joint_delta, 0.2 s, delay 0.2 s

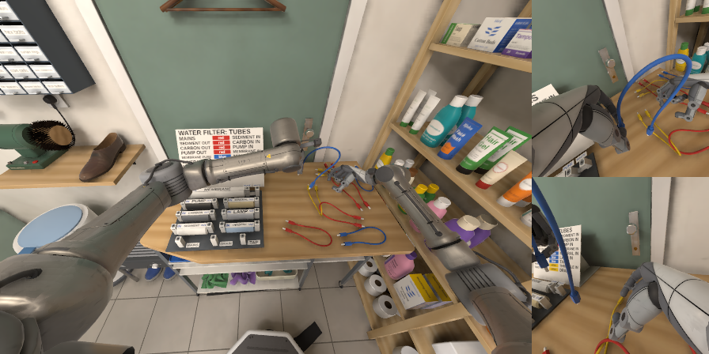R joints 28 42 -18 92 78 -56 22, 694 -244 981, -11 68 -72, 98 19 3, 20, tips 16 25 122, 17 76 124, 7 47 80, -11 43 71. L joints 66 23 -61 99 40 -80 83, 670 -101 1081, -9 -26 -96, -99 8 7, 0, tips 18 -39 122, 19 -63 123, 7 -49 68, -11 -46 60. Torso joints 831. Base. Head 3 43. Camera 140 3 1534, 72 5 -69, 6 -100 0

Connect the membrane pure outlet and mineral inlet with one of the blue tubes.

R450478498595375540649499t500500500i500500500m500500500r500500500 L500501500501500500500499t504474487i504524485m500501501r500501500 B500500500
